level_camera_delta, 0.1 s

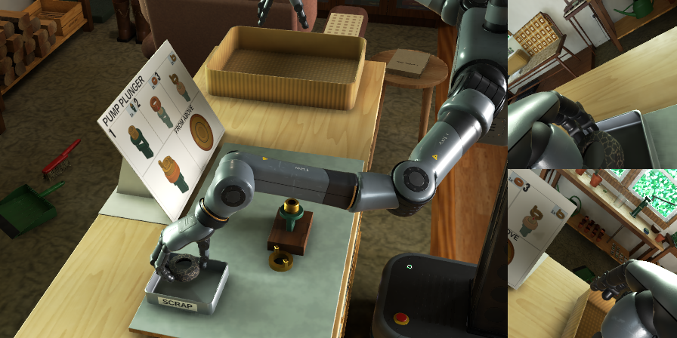R 72 677 1607, 0 100 0, -95 0 30, 96, tips 17 -13 122, 29 106 123, 6 107 125, -18 107 121. L -148 888 907, 1 100 0, 99 -1 15, 53, tips 16 -13 123, 27 -83 125, 6 -82 125, -15 -76 121. Base. Camera 966, -1 59 81, 100 1 0

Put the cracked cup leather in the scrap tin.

L502507501500500500485t502484498i499510499m500508499r500500500 B500500500
